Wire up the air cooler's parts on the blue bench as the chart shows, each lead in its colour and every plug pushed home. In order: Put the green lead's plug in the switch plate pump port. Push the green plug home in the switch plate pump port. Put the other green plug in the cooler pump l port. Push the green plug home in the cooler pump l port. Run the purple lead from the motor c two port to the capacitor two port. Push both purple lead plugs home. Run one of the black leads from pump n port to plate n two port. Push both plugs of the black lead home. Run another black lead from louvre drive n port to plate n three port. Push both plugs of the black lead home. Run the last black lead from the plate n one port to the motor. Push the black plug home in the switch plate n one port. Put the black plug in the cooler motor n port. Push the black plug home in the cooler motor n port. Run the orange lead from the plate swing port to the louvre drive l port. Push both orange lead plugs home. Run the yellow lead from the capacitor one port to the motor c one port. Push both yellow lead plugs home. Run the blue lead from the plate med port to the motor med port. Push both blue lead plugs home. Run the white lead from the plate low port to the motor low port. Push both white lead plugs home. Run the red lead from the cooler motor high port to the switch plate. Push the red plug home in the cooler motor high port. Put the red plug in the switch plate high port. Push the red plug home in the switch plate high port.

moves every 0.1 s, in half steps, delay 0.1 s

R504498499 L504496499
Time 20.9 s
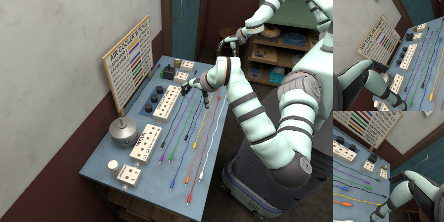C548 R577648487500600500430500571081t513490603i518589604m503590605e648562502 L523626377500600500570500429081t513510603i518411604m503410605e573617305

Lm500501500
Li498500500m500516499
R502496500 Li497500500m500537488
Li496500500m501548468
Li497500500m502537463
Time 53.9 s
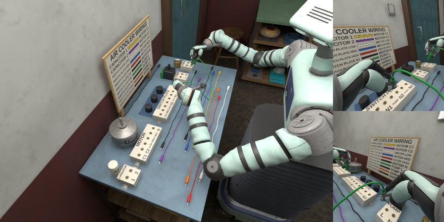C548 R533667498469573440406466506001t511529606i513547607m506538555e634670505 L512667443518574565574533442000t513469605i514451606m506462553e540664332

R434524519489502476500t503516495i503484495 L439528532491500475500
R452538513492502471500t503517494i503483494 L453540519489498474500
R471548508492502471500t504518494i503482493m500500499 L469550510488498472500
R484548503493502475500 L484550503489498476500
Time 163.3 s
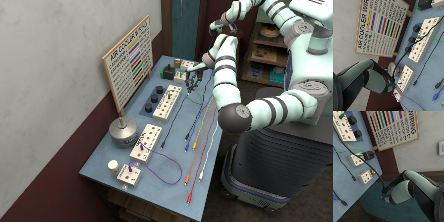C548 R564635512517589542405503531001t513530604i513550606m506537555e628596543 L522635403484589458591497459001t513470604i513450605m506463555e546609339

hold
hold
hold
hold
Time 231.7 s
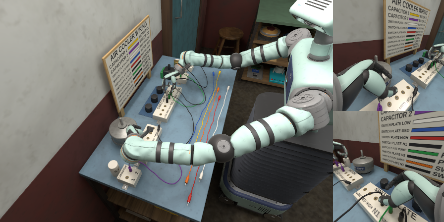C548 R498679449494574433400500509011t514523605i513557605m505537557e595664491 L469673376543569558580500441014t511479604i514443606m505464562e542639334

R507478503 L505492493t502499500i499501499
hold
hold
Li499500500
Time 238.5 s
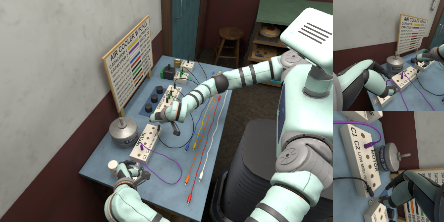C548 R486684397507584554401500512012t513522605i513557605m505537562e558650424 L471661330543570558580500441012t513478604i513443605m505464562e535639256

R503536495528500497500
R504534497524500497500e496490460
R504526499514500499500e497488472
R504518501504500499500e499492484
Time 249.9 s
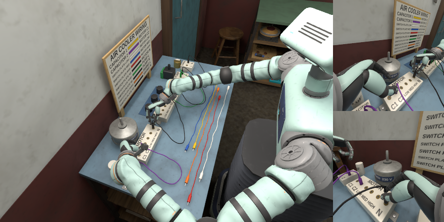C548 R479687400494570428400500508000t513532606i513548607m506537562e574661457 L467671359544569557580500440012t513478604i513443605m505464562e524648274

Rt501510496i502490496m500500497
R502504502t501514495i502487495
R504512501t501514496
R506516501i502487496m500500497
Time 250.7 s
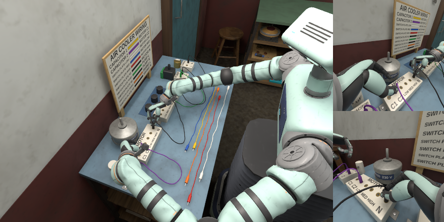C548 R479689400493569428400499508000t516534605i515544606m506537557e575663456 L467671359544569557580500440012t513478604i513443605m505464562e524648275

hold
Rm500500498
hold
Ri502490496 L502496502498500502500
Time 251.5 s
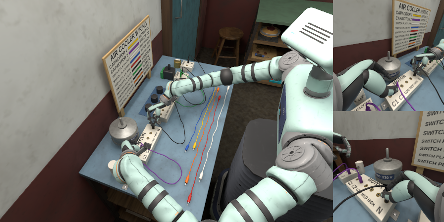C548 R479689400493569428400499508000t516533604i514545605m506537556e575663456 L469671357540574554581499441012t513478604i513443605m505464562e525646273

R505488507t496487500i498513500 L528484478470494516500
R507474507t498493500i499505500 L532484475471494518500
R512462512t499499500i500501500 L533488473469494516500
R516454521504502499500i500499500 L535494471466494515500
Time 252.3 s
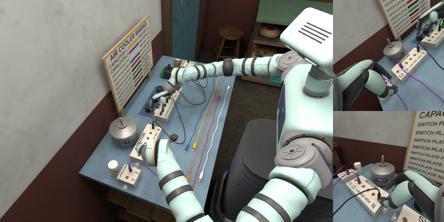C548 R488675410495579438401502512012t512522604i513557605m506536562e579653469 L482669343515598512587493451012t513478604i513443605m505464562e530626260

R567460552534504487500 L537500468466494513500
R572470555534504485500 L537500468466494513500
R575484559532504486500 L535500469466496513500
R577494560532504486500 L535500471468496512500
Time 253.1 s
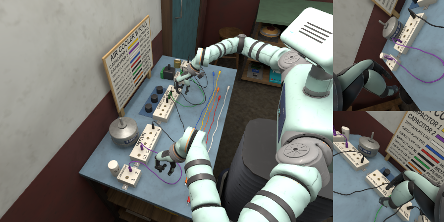C548 R518669436507598480403511522012t512522604i513557605m506536562e593634486 L495671329497595468592490462012t513478604i513443605m505464562e530620260

R579500562534504485500 L511500492
R579502562531504484500 L506498497496500501500
R579502562531506484500 L504498499
R577502562534506485500
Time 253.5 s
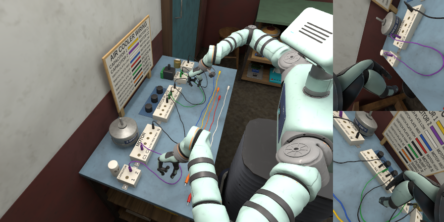C548 R535670450516599504405514529012t512522604i513557605m506536562e604625492 L497671327495592461593490464012t513478604i513443605m505464562e529620261

R575502561532504486500
R570502556530504486500
R553502541522504488500
R534500526515502491500
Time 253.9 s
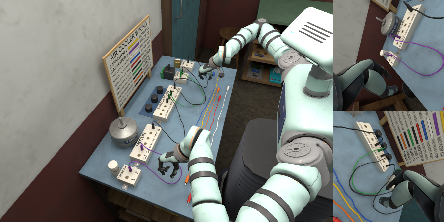C548 R551671464525593526408515536012t512522604i513557605m506536562e617618495 L497671327495592461593489464012t513478604i513443605m505464562e528620261

R519500513
R507498505
hold
hold
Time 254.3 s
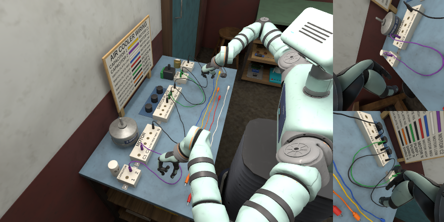C548 R554671466527592529408516537012t512522604i513557605m506536562e618617495 L497671327495592461593489464012t513478604i513443605m505464562e528620261

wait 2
R502498498 L502498498
L500498498
hold
L502498500
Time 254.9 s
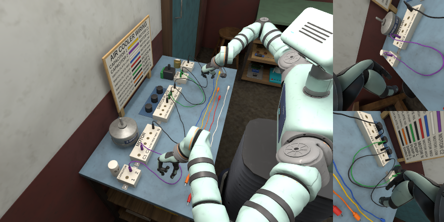C548 R553671466528592529408516537012t512522604i513557605m506536562e618617495 L497671327495592461593489464012t513478604i513443605m505464562e529620261

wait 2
B497497500
B489488500
B479476500
B472468501
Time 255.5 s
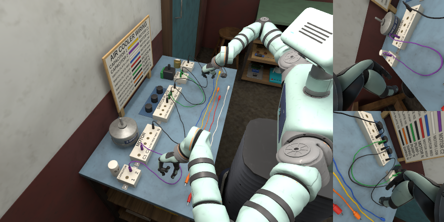C548 R555671467528591530408516537012t512522604i513557605m506536562e621617497 L498672328496592462592489464012t513478604i513443605m505464562e531620262

R514498508 B470467501
B475472500
B485482500
hold
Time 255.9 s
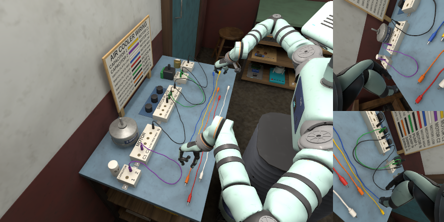C548 R574671477527592529408515537012t512522604i513557605m506536562e636617505 L517670337495592461593490464012t513478604i513443605m505464562e547620271

hold
hold
hold
hold
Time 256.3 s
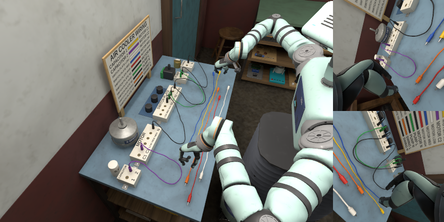C548 R572671476528591530408516536012t512522604i513557605m506536562e638617506 L516672337496592461593489464012t513478604i513443605m505464562e549620272

hold
hold
hold
hold
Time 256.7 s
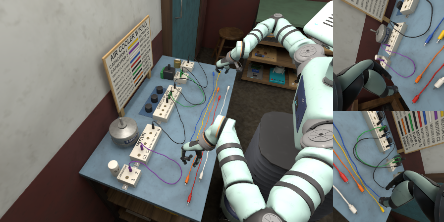C548 R574671477527592529408516537012t512522604i513557605m506536562e638617506 L518671338495592461593489464012t513478604i513443605m505464562e549620272

hold
R504506499 L504506499500500502500
R504518499500500502500 L504518499501500504500
R502534500501500504500 L504534499503500506500
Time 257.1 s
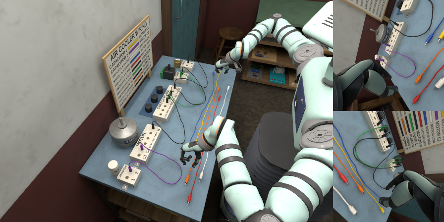C548 R574673477527592529408516537012t512522604i513557605m506536562e638618506 L517673338495592462593490464012t513478604i513443605m505464562e549622272

R502546500503500504500 L502546500504500509500
R504550499503500506500 L502552500504500509500
R504550499503500506500 L504550499504500509500
R504538499501500504500 L504538497503500507500
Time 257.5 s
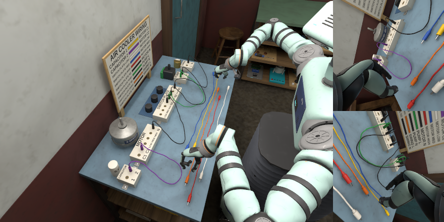C548 R574682477525592531408513537012t512522604i513557605m506536562e638624506 L517682338490593463593496464012t513478604i513443605m505464562e550627271

R502522498501500504500 L504524499503500506500
R502510498 L504510499
hold
hold
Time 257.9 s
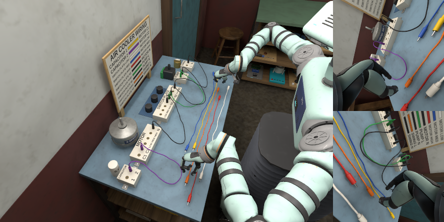C548 R574688477523592532408510537012t512522604i513557605m506536562e637628506 L518688338486593465593500464012t513478604i513443605m505464562e550632271

hold
Re502514500
Re510540498
Re515560493
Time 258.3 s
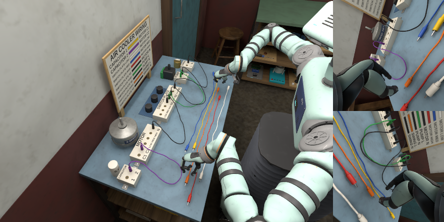C548 R574688477523592532408510537012t512522604i513557605m506536562e638629506 L518688338486593465593500464012t513478604i513443605m505464562e550632271

Re516570489
Re517578484
Re514584479
Re512588469
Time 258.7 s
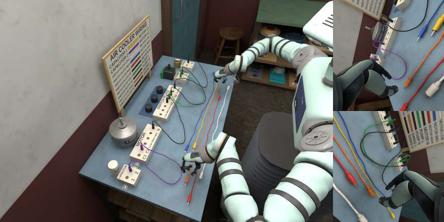C548 R574688477523592531408510537012t512522604i513557605m506536562e643648503 L518688338486593465593500464012t513478604i513443605m505464562e550632271

Re508580468
hold
hold
hold
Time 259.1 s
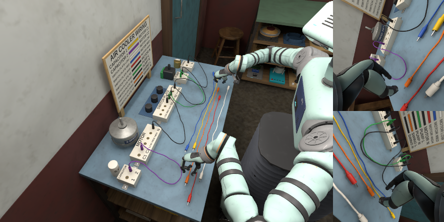C548 R574688477523592531408510537012t512522604i513557605m506536562e644658499 L518688338486593465593500464012t513478604i513443605m505464562e550632271

L500498500498500500500
R502502500506500499500 L502502500494500503500
R502508498514500497500 L502508502489500504500
R501516496522498498500 L503516504479500508500
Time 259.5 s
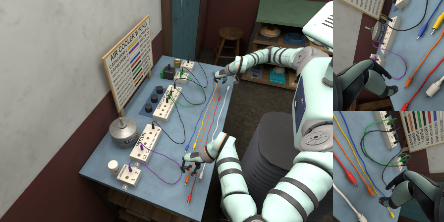C548 R574689477524590536408509538012t512522604i513557605m506536562e643659498 L517689338485591461593500464012t513478604i513443605m505464562e549634273

R499524496530498496500 L503524506474500511500
R499530496532498496500 L503530506470502512500
R501534496532498496500 L505536505470502512500
R503536495530498496500 L505538503474500511500
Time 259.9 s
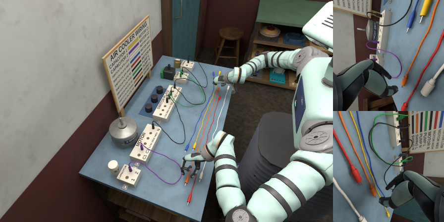C548 R573695477525581554407504538012t512522604i513557605m506536562e640664495 L517695338478580445593500463012t513478604i513443605m505464562e546641279

R501534496524498497500 L505536503480500510500
R501528496514500497500 L504530501487500507500
R502522498506500499500 L502522500494500503500
R502514500 L502514498
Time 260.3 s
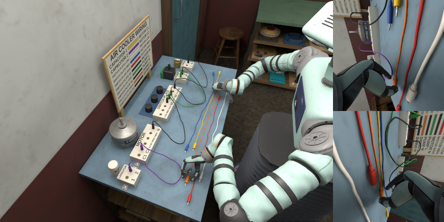C548 R573702477527571565407500537012t512522604i513557605m506536562e638670491 L518703338474571434593500463012t513478604i513443605m505464562e545651286

R502506500 L502506500
R502502500 L502502500
R502502500i500499501
Lt501500501
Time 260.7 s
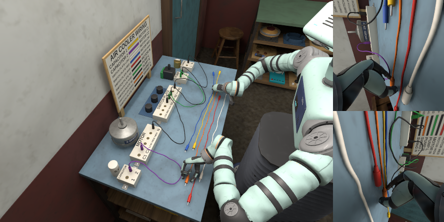C548 R573704477526571566407499537012t512522604i512557605m506536562e638669490 L518704338474571434593501463012t512478604i512443605m505464562e546652287

hold
Ri501499500 Lt502501501
Ri501499500 Li501500501
hold
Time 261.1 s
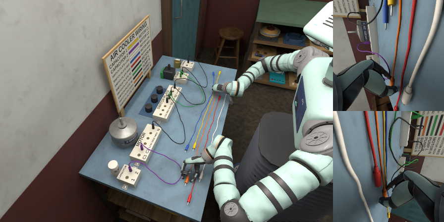C548 R573704476526571566407499537012t512522604i512557606m506536562e637669490 L518704338474571434593501463012t511478605i512443605m505464562e546652287

Rt501502500i501495500 Lt502497500i501502500
Rt501505500i501494500 L502502500t502494500i501506500
Ri501493500 Lt501494500
Rt500504500i501496499 Lt502493500i501506500
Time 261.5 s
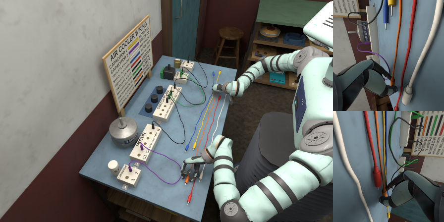C548 R573704476526571566407499537009t513524604i512556606m506536562e637669490 L517704338473571434593501463009t511476605i512445606m505464562e546652287

Rt500504500i501497499 Lt501494499i501508499
Rt500504500 L504504497500500498500t501494499i501509499
Rt500504500 Lt501494499i501509499
Rt500504500i501498500 Li502510499
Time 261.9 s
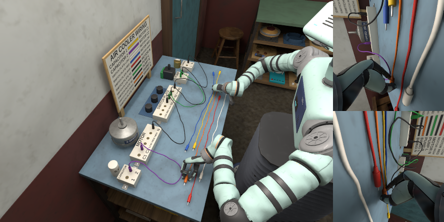C548 R573704476526571566407499537005t513529604i512556606m506536562e637669490 L517704338473570434593501463002t512469604i512446607m505464562e545652287

Rt500504500i500498500 Lt501500500i501508498
Rt500504500 Lt501495498i502513496m500500499
Rt500504500 Lt501490496i503517493m500500497
Rt500504500 Lt501488495i503519493
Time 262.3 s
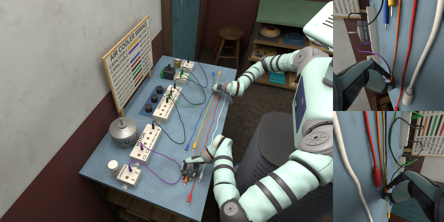C548 R573704476526571566407499537001t513533605i512556606m506536562e637670490 L517704338473570434593501463000t513468604i513447607m505464562e546652287

Rt500502500i501496499 Lt501489496m500500497
Rt500505498i501490498 Lm500500497
Rt501510496i502485496m500500498
Rt501513495i503482495m500500497 Lm500500497
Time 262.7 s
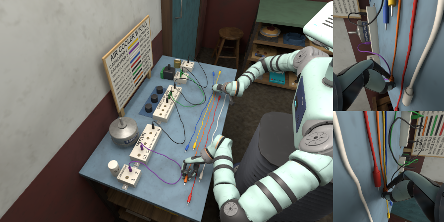C548 R573704476526571566407499537000t513535605i512556606m506536562e637670490 L517704338473570434593501463000t513467604i513448606m506463558e546652287

Ri503483495
Rm500500497
R504504501m500500497 Lm500500498
hold
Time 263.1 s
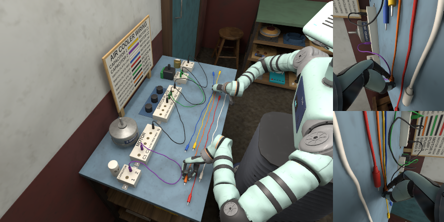C548 R573704477525571566407499537000t513536604i512555606m506536558e637669490 L517704338473570434593501463000t513467604i513448606m506463556e546652287

Rm500500497 L504506497
Lm500499498
hold
Rm500500498
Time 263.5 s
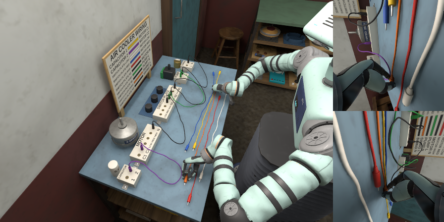C548 R573704477525571566407499537000t513536604i512555606m506536555e637669491 L517704338473570434593501463000t513467604i513448606m506462553e546652287

hold
L506504497
R504500499m500501499 L506502497
R504492499 L504494499e496490501
R504482497 L504484501
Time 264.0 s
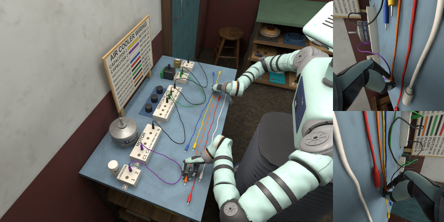C548 R573703477526571566407500537000t513536604i513554606m506537553e638670490 L517704338473571434593501463000t513468604i513449606m506462553e545652287

R503470493494500501500 L505468503505502495500t501491497i503516495
R500462492486498503500 L507460505513502491500t501494498i502511497
R498460490476496505500e501474518 L507460507520502488500t500495499i501509498
R498462490471496508500e505464526 L506462509528504484500t500493498i501509497m500500501
